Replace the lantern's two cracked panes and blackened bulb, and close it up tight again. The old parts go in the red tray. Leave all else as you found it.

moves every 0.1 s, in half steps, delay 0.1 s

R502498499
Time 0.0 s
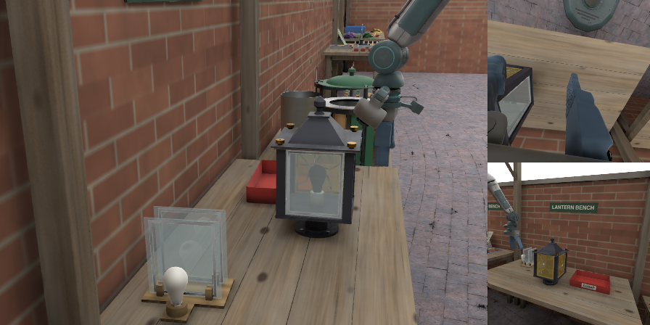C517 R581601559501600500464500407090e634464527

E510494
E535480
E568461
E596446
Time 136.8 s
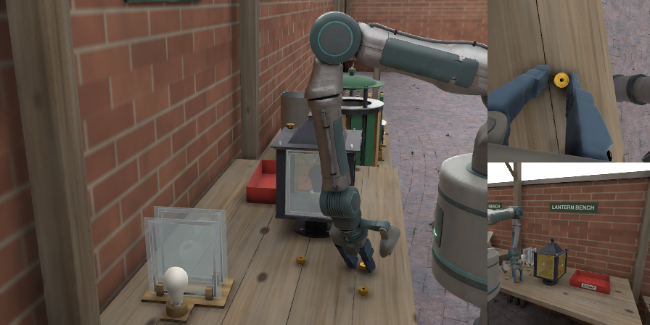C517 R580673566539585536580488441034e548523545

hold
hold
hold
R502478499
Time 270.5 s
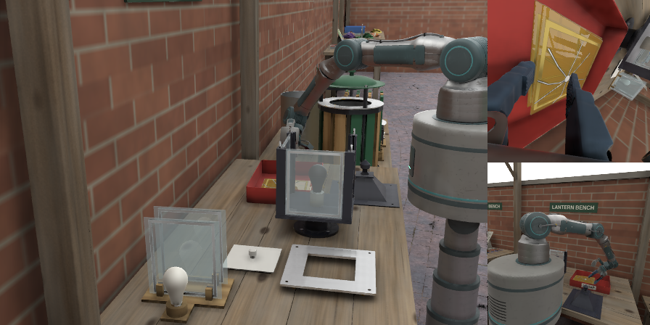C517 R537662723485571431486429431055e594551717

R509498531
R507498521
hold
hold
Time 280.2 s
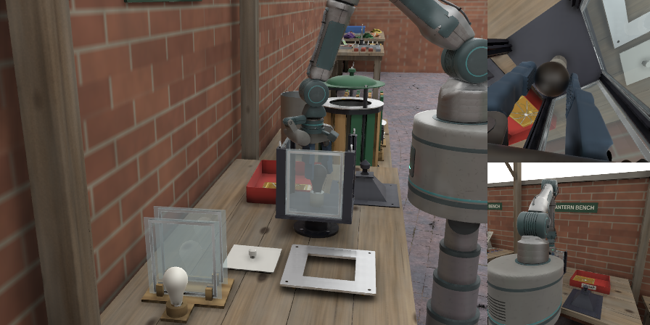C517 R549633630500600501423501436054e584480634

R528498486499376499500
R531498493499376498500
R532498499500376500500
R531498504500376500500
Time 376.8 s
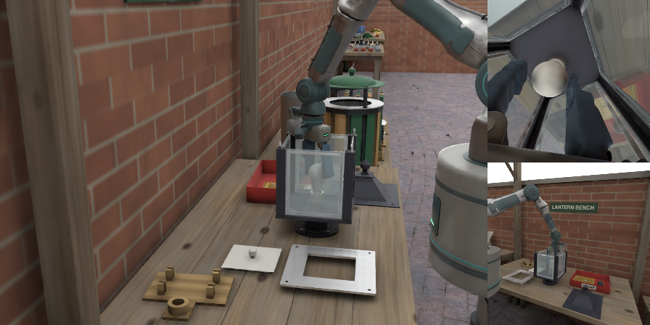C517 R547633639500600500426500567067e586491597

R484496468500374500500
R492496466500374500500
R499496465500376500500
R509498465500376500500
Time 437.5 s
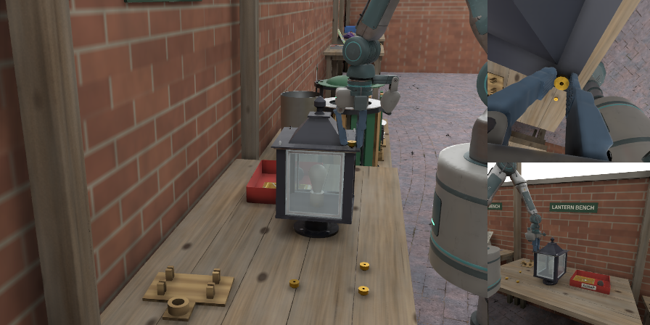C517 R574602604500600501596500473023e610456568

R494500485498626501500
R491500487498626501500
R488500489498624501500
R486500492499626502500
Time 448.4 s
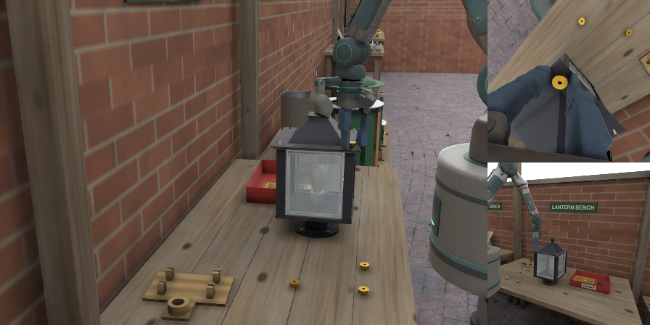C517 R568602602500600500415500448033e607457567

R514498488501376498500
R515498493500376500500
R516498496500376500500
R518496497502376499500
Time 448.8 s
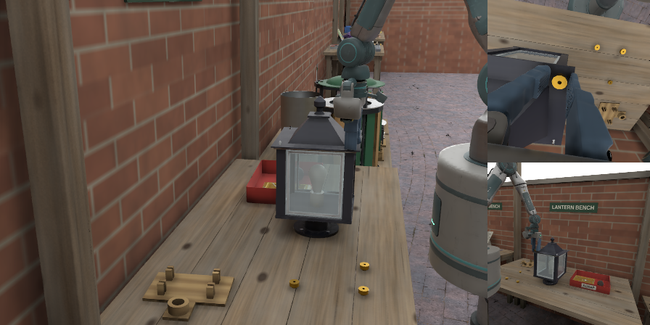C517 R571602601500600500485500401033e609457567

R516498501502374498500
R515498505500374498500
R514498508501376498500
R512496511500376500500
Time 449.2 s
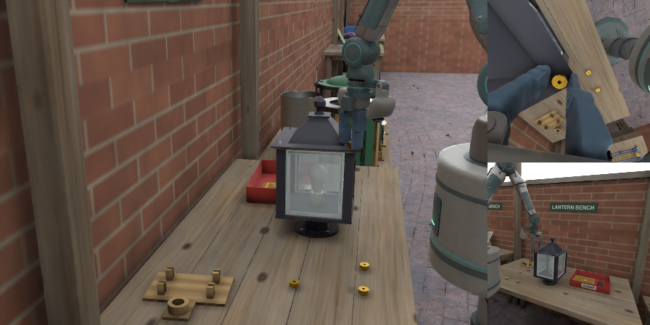C517 R574602601500600500566500425033e610456567

R508496512501376499500
R505498513502376499500
R502498512502378499500
R499498510500394500500
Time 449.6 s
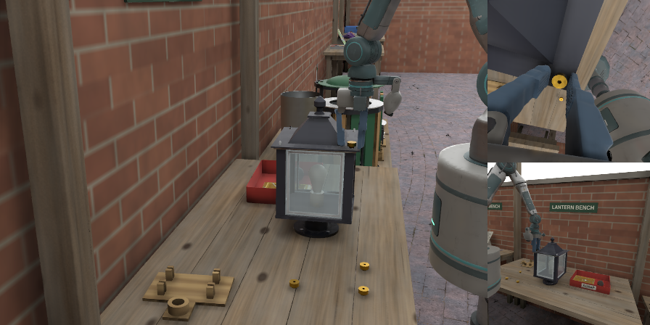C517 R575602604500600500600500502033e610457569

R495498505502418500487
R496498501502452501500
hold
hold
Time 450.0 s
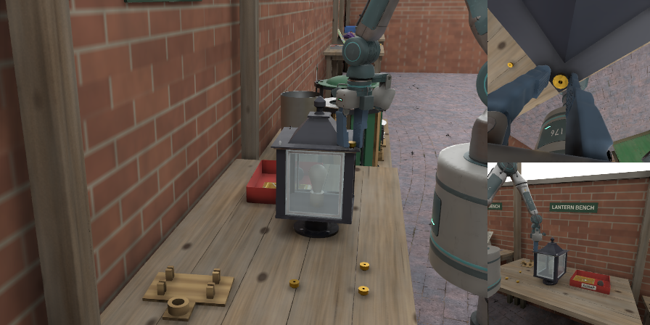C517 R574602606500600500588500548028e610457569

hold
hold
R501496498500500500495
hold
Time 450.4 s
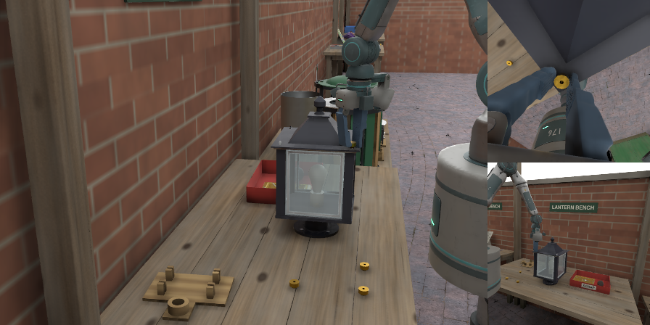C517 R574602606500600500587500550024e610457569

hold
R503498495499530502500
R505498491499562502500
R503498488499594502500
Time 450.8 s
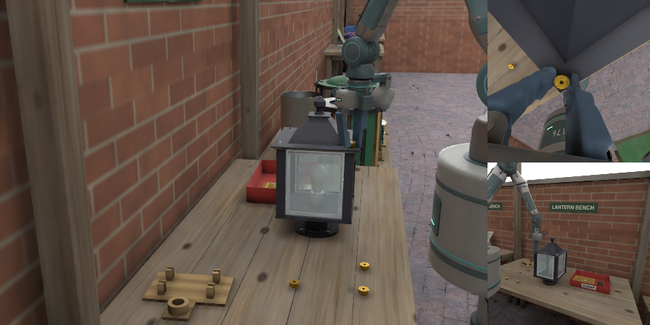C517 R574602605500600500595500531023e610457569

R502498486500612500500
R502498486498622500500
R499498486498624502500
R496498487499624502500
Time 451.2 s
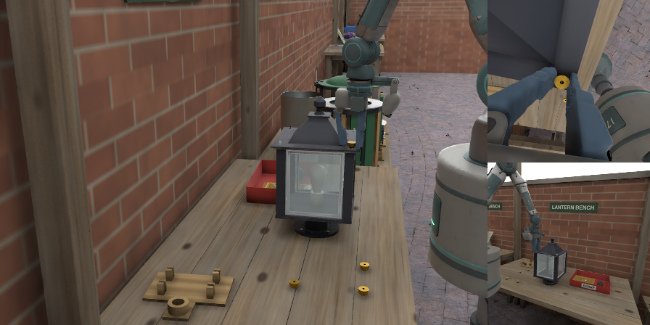C517 R574602603500600501588500453023e610457568

R493498488498626501500
R492498491498626501500
R491498491499624502500
R491498496499624502500
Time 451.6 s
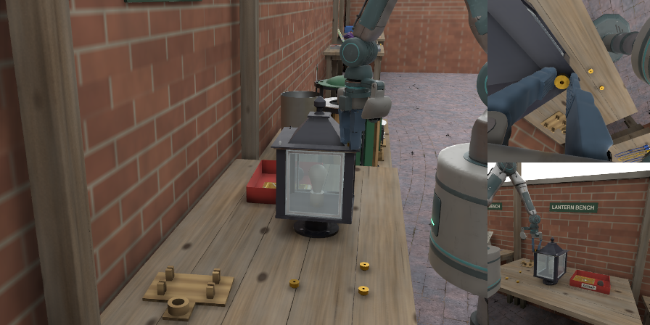C517 R572602601501600501520500402023e609457567

R490498498499624504500
R492498500498626502500
R492498502499626502500
R494498505499626503500
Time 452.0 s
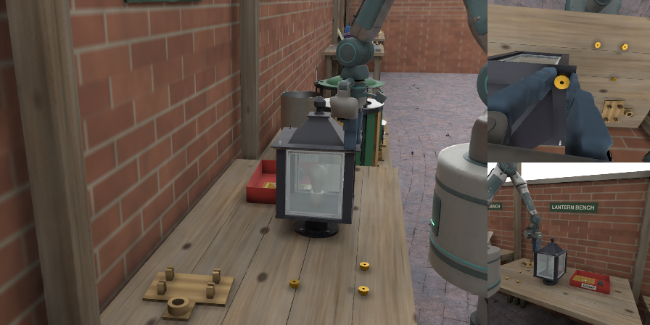C517 R570602602501600500438500422023e607457567

R495498507501624502500
R498498509500624500500
R500498509499626502500
R504498509500626502500
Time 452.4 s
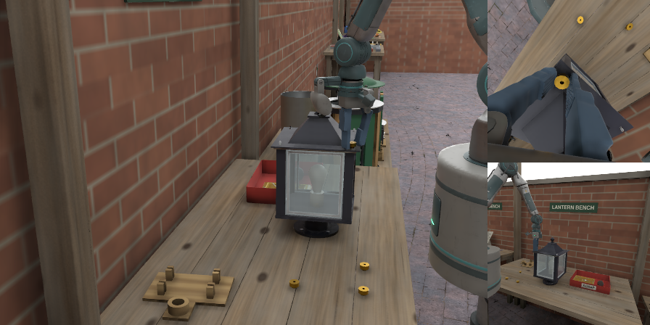C517 R569602604500600500401500486022e607458568

R506498508500624500500
R508498509500624500500
R510498507500626500500
R514498505500626500500
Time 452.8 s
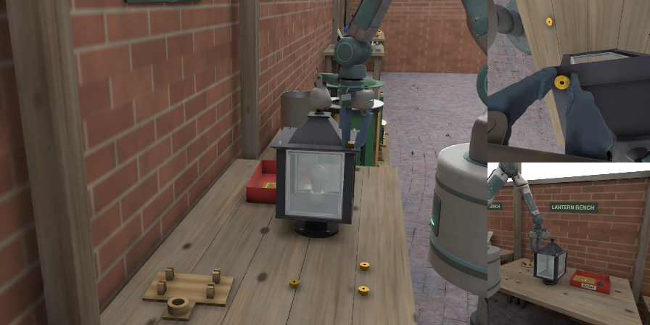C517 R570602606500600500434500575022e607458570

R514498502500624500500
R516498500500624500500
R515498498498620499500
R514498495498604500500
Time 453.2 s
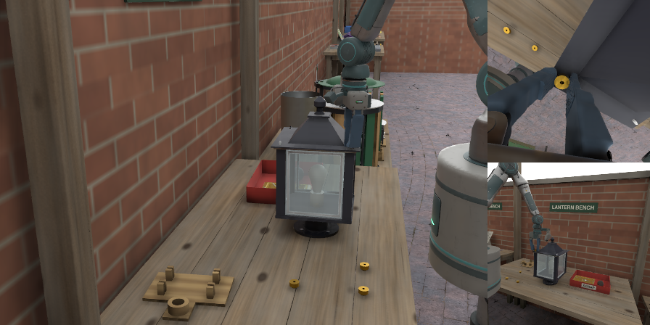C517 R572603607499600500514500599023e609458570

R511498494500582500510
R507498496500548500500
hold
R503498498
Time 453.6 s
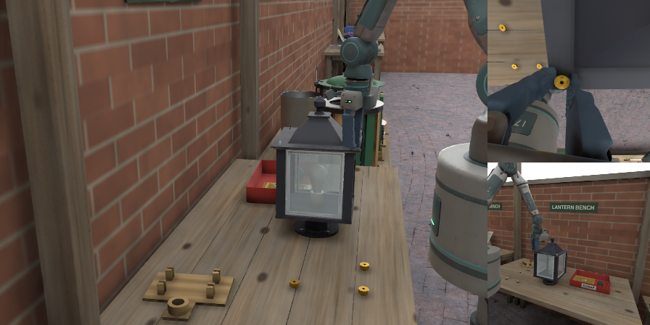C517 R573603607499600500551500586033e609458570

R502498499500496500500
R499498503500472500500
R496498505500440500500
R491496505502408499500
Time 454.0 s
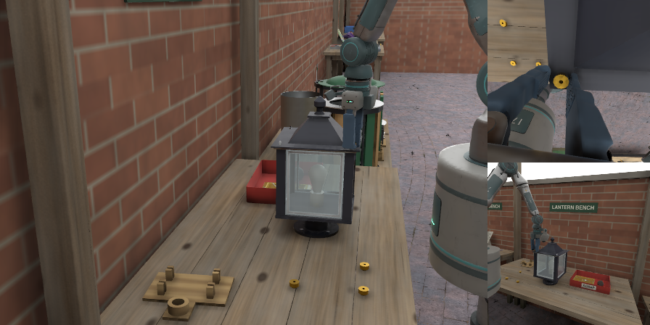C517 R573603607500600500540500592033e609458570

R487496500502388499500
R485496496502378500500
R486498491500376500500
R488498489500376500500
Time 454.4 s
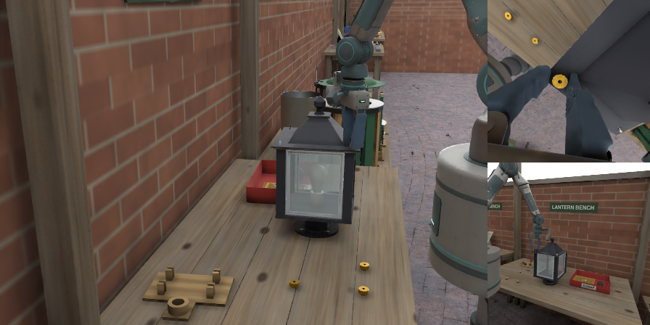C517 R570602607500600500454500589033e607458570

R491498486500376500500
R493498484502374501500
R495498484501374502500
R499498483502376499500
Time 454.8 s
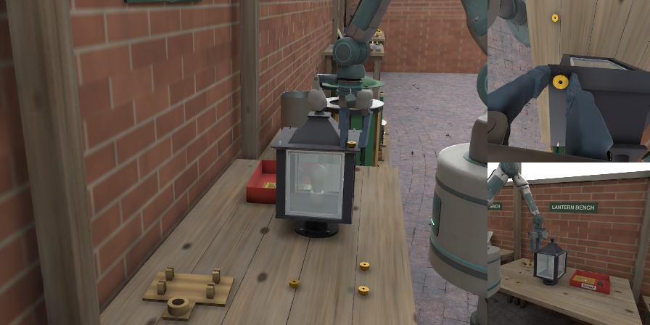C517 R568603605500600500405500532033e607458570

R502496481502376500500
R506496482500376500500
R510496484500376500500
R513498486501376498500
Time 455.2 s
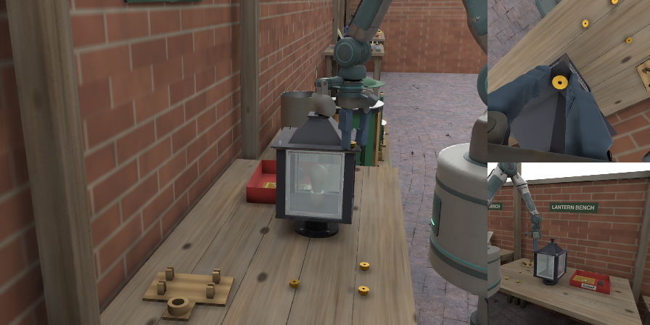C517 R569602602500600500421500439033e607457567

R514498488501376498500
R514498491500376500500
R516498496500376500500
R518498499500376500500
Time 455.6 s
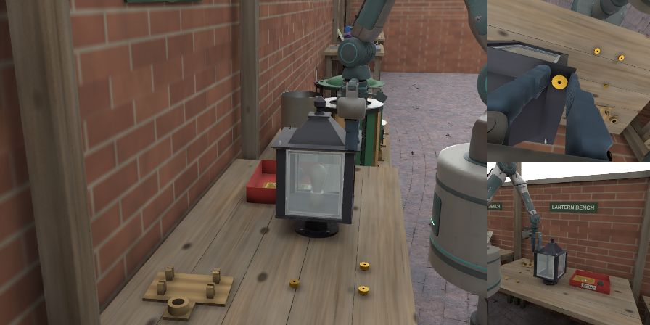C517 R571602600500600500496500400033e608457567

R518498501502376498500
R515496505502374498500
R512496507503374499500
R510498510500376500500
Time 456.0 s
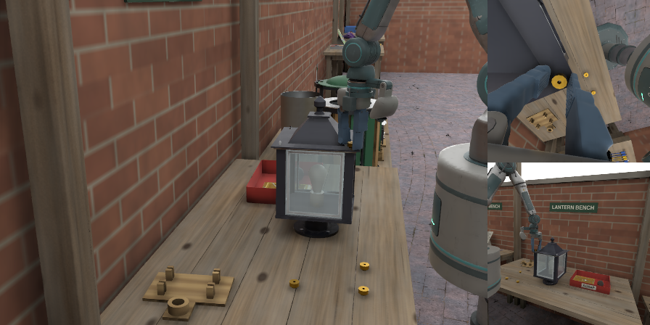C517 R574602602500600500574500433033e610456567

R508498512500376500500
R505498513502376499500
R502496514502378499500
R499498510502394500500
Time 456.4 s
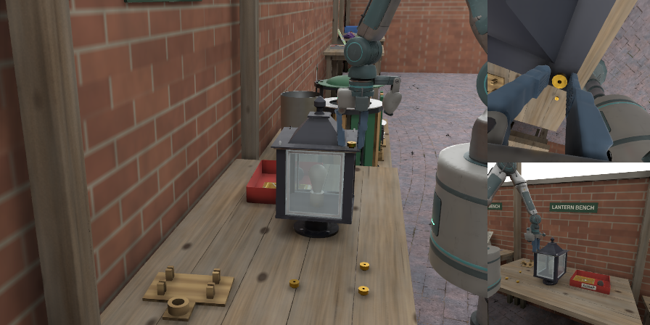C517 R575602605500600500599500512033e610457569

R495498505502418500487
R496498501502452501500
hold
hold
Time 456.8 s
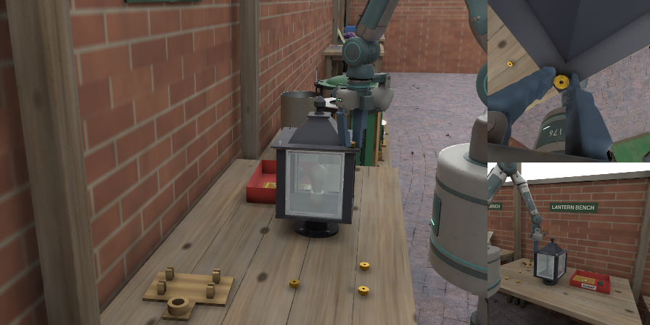C517 R574602606500600500587500550024e610457569

hold
R504496497500500500495
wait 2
R504498493500530500500
R505498491500564500500
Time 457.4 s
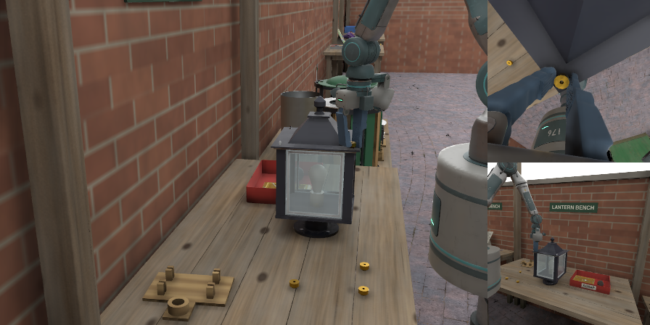C517 R574602605500600500589500545024e610457569

R504498487497596501500
R502498486497612501500
R500498484498622502500
R499498484500624500500
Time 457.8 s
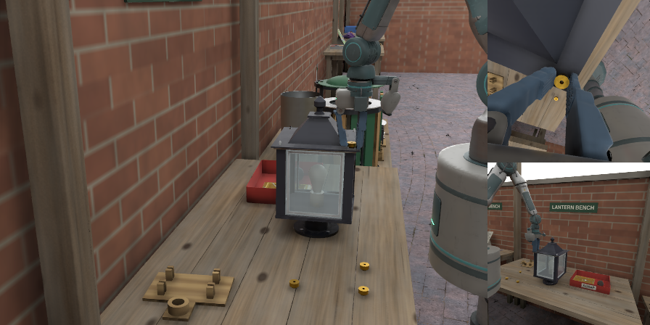C517 R574602603500600500596500473023e610457568

R496498485498624501500
R493498488498624501500
R492498488498626501500
R492498491499626502500
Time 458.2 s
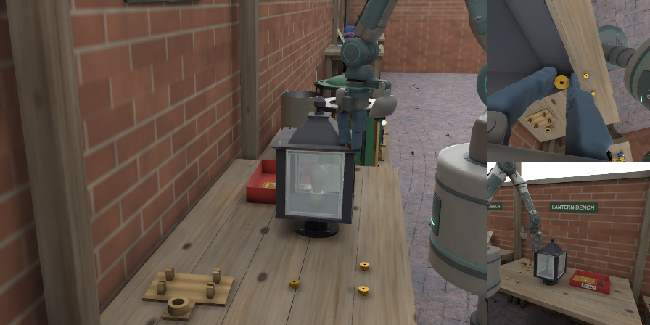C517 R573602602501600500551500414023e609457567

R490498493499624502500
R491498496500624502500
R490498500500624502500
R490498502499626502500
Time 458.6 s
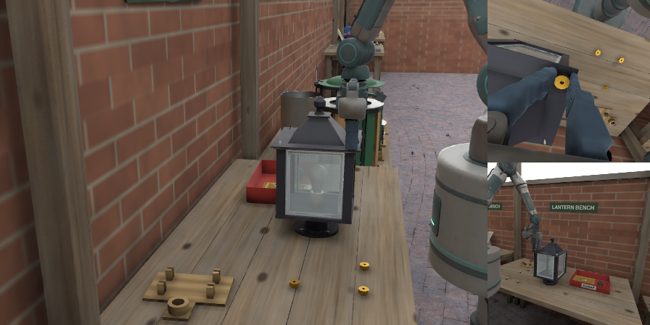C517 R570602602501600500456501410023e608457567

R493498504499626503500
R495498507500624503500
R497498508502624501500
R500498509500624500500
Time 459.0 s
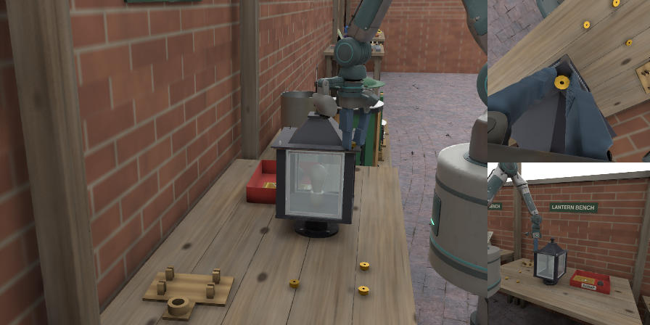C517 R569603603500600500403500475023e607458568

R502498509500626500500
R506498508500626500500
R508498509500624500500
R510498507500624500500
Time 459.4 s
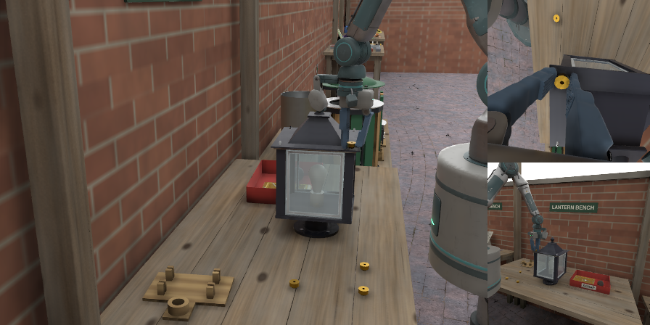C517 R569603606500600499419500559022e607458570

R514498505500624500500
R514498502500624500500
R516498500500624500500
R515498498500622500500
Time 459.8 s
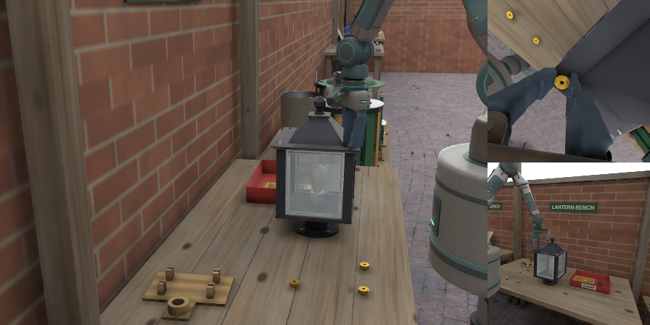C517 R571603607499600500493500600022e608458570

R514498495500606500500
R511498494500582500510
R509498495499546498500
R504498496499518498500
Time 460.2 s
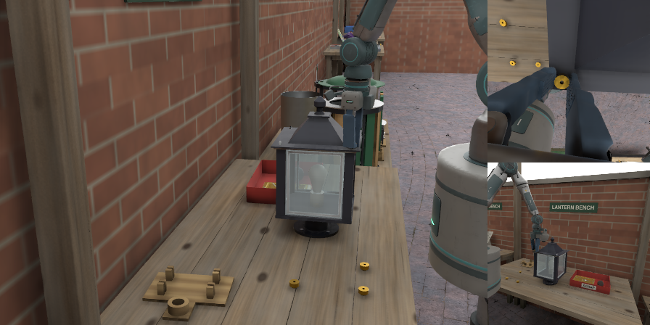C517 R573603607500600500550500587033e609458570

hold
R499498498500494500500
R499498503500470500500
R496496505500440500500
